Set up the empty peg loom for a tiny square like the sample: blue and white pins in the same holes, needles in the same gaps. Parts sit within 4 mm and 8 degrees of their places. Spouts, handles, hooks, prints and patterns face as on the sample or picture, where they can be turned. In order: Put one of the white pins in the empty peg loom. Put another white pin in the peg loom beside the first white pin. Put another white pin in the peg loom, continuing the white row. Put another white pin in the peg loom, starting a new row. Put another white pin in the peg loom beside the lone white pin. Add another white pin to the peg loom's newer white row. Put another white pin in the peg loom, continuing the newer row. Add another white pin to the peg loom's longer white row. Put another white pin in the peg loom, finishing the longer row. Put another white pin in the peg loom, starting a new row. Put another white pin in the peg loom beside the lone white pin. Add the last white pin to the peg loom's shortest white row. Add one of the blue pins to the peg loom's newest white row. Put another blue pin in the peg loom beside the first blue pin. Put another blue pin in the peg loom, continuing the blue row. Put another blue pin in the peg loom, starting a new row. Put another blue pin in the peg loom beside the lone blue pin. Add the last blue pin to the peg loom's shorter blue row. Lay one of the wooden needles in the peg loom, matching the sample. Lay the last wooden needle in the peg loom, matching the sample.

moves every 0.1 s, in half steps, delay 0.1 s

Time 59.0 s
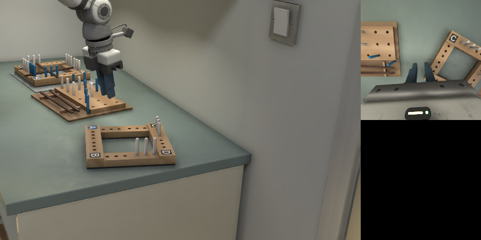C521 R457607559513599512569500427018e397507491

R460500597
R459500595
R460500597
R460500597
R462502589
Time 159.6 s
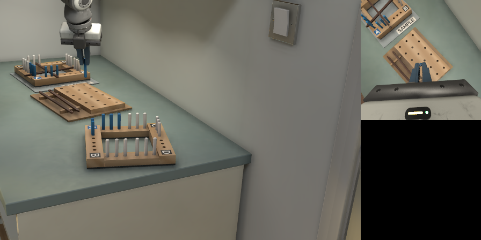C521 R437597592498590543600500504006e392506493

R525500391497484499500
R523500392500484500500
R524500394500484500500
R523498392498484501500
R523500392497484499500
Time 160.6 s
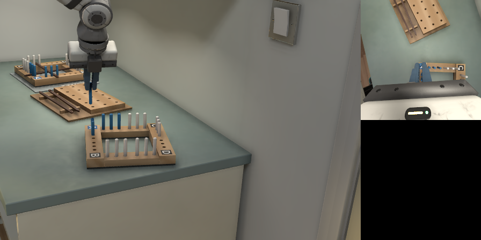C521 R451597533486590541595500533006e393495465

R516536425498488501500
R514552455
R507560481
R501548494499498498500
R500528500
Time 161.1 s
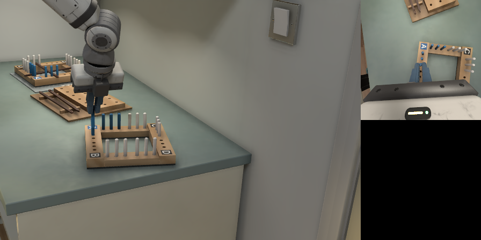C521 R455607519483590539592500539006e398497464

R500510500
hold
R500500500
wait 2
R500504500
R500508500
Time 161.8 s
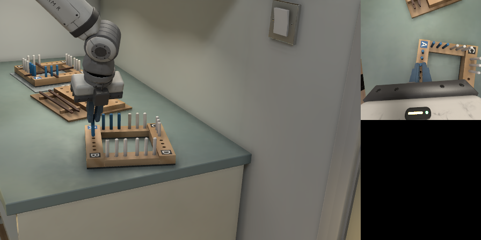C521 R455611519484591539592500540006e400498465

R498514501
R498514501
R500510500
hold
hold
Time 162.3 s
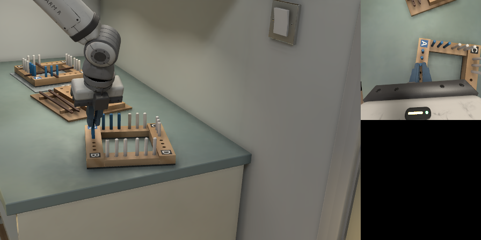C521 R454613519484591539592499540006e402499465

hold
R498510501
R498518501
R498524501
R498526501
R498522501
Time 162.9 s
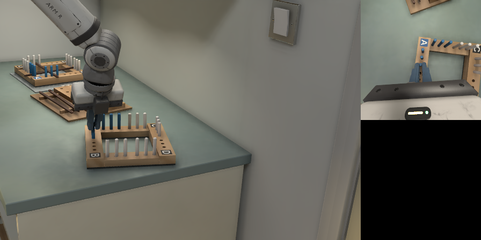C521 R455616519484591539592499540006e403500466

R498514501
R498510501
R498504501498500501512
hold
hold
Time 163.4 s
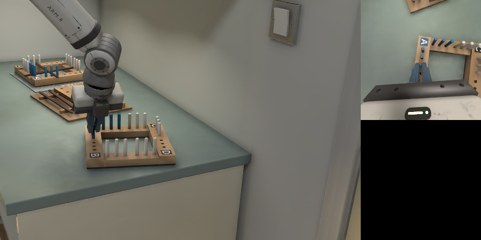C521 R455617519483590539592500540006e404500466

R500500500
R500492500500500500496
R498468504
R493444512497500499500
R480450535493496497500
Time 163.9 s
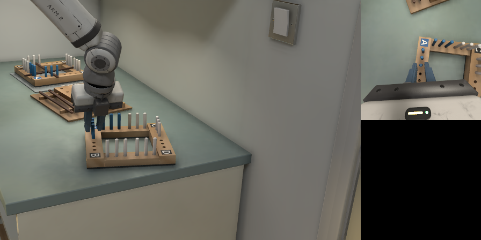C521 R454615519483591539592500540016e403500466

R468470561490492495500
R455488581486490493500
R449496590485490491500
R447500594485488491500
R449502595483488492500
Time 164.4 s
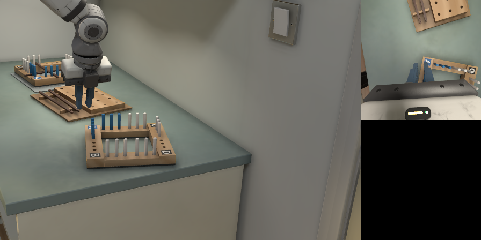C521 R444607536486595528589499546014e394498472

R449502595483490492500
R448500596485490491500
R448500596487488492500
R448500593487488492500
R450502592486490490500
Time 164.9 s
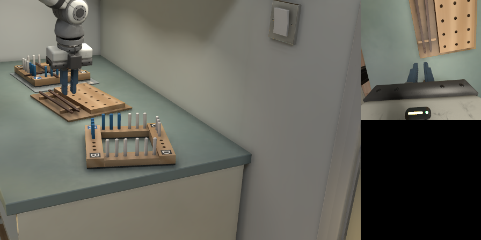C521 R430608562492599512583500556014e390503489

R452506588486490490500
R464526569490492492500
R476546544494494494500
R490552521
R497544507
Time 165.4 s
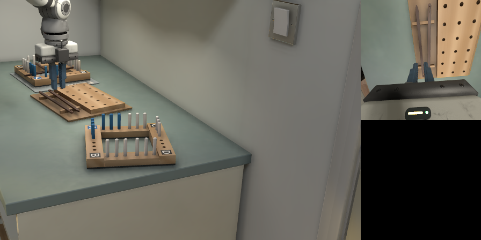C521 R419615582500600500578500563014e387514507

R500526500
hold
R500500500
hold
hold
R502512499
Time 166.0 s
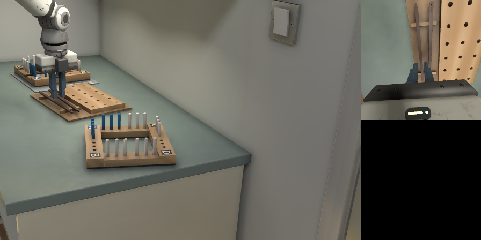C521 R419620583500600500578500563014e387515509

R502524499
R502526499
R500522500
R500514500
R500508500
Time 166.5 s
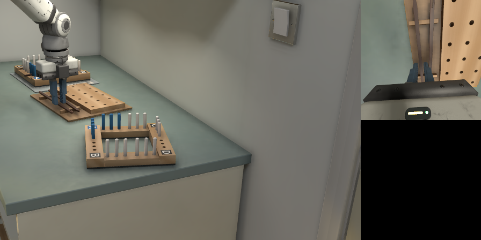C521 R419625583500600500578500563014e388517511

hold
hold
R500500500500500500486
hold
hold
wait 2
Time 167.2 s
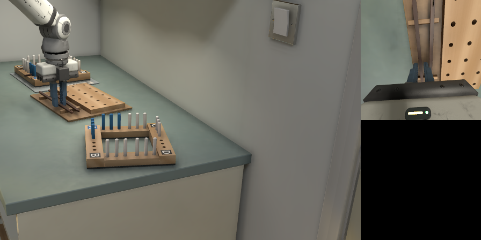C521 R419626583500600500578500563014e388517511

hold
hold
hold
R500496500
R500480500
R499458498
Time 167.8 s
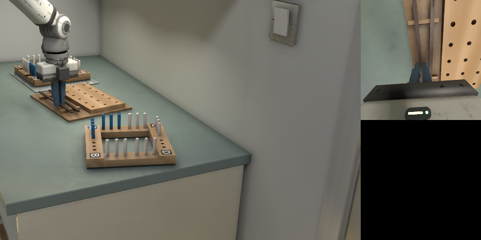C521 R419624583500600500578500563007e388517510

R502434496
R508422490500502500500
R522436471500504500500
R537462450498508501500
R554484432498510501500
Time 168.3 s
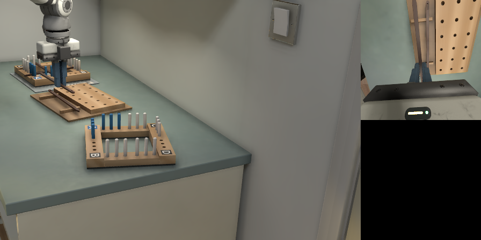C521 R424608577500600500580500560007e387509501

R562496422500510500500
R564500418500510500500
R563500417500512500500
R566500417499512498500
R564498415499512498500
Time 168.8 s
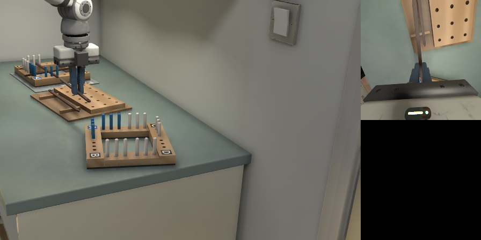C521 R441608555500600500586500551007e393504489

R563498417500512500500
R564500418500510500500
R564500418499510498500
R563500417497512499500
R564498415498512501500
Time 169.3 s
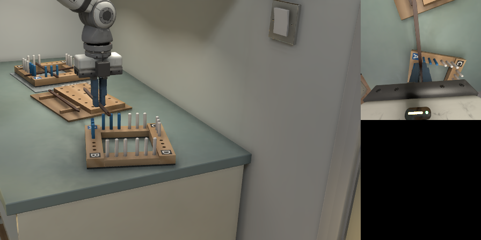C521 R457608535500600501590500543007e398502481

R564500418500512500500
R560502423499510498500
R552506433499510498500
R534516454
R518524476
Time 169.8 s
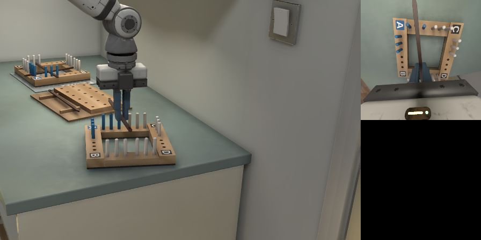C521 R473609515500600501594500534007e405503473

R506518491
R502508499500502500500
hold
hold
R500500500
hold
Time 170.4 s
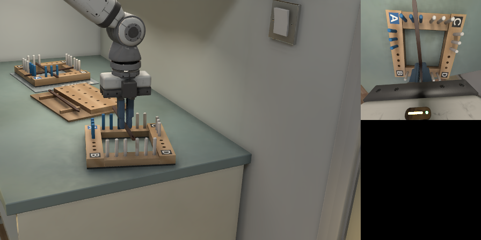C521 R475612513500600500595500533007e407504473

hold
R500504500500498500500
R500508500
R500516500
R500526500
R500536500
R498540501
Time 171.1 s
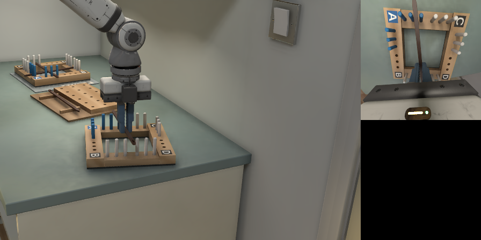C521 R475616513500600500594500533007e409505474

R498536501
R500528500
R502518499
R500510500
R500504500
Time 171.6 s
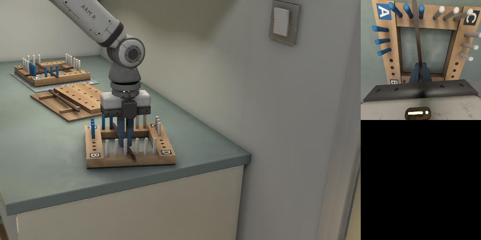C521 R475624513500600500594500533007e412508476

hold
hold
R500500500
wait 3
R500500500500500500510
R500500500500500500507
hold
hold
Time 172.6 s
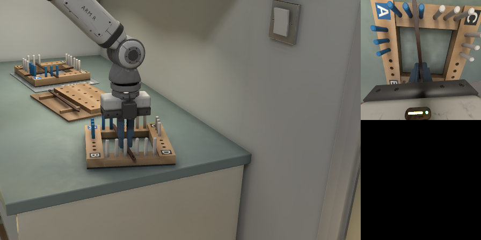C521 R475625513500600500594500533013e413508476

R500486500
R500456500
R495432503
R488426515500498500500
R477440534500496500500
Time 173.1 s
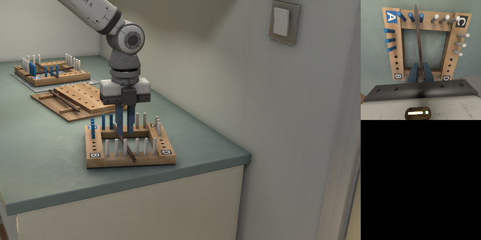C521 R474613514500600500594500534014e407504474

R461466558500494500500
R448486579500492500500
R441498588500490500500
R440500591500490500500
R439500590500490500500
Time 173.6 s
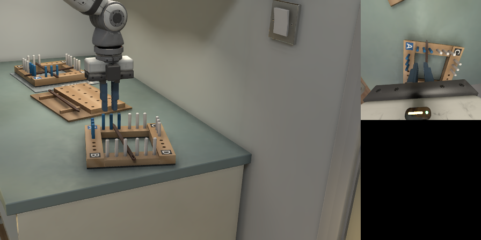C521 R460608535501600500591500541014e400503481

R440500591501490502500
R440500591501490502500
R439500590500490500500
R437500591500490500500
R438500592503490501500
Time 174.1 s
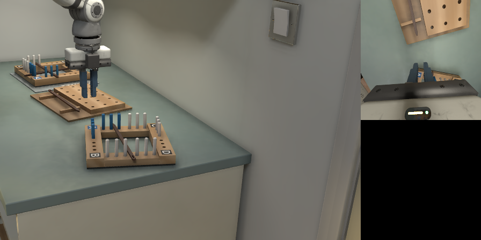C521 R444608557501600499587500549014e396506490

R440502591501490502500
R441500588500490500500
R442502587502490499500
R447512577503492501500
R462534556501494502500
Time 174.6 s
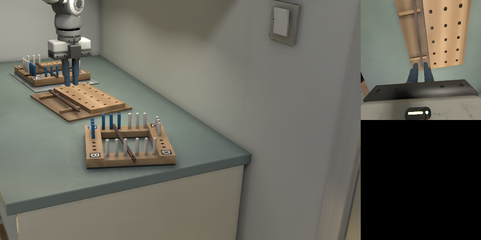C521 R428609581501600500582499557014e390512504

R478548533
R491548515
R498538504
R499520498
hold
